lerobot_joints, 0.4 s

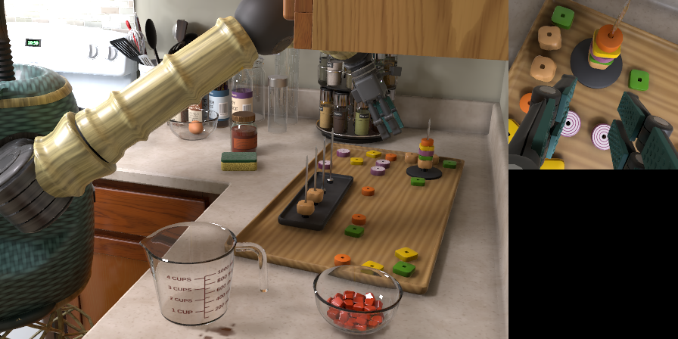R joints 125 9 48 73 105 73 92, 950 -50 1038, 37 -33 -87, -64 -76 1, 43. Torso joints 520. Base. Camera 76 -1314 1490, 34 87 -36, 93 -37 0
{"j1.pos": 125.4, "j2.pos": 9.1, "j3.pos": 48.4, "j4.pos": 72.7, "j5.pos": 104.7, "j6.pos": 73.3, "j7.pos": 92.2, "grip.pos": 39, "t1.pos": 520.4, "forward.pos": 0.0, "left.pos": 0.0, "turn_left.pos": 0.0}

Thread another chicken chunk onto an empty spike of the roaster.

{"j1.pos": 116.3, "j2.pos": 1.8, "j3.pos": 49.2, "j4.pos": 53.5, "j5.pos": 104.8, "j6.pos": 73.4, "j7.pos": 83.5, "grip.pos": 39, "t1.pos": 520.4, "forward.pos": 0.2, "left.pos": 0.0, "turn_left.pos": 0.0}
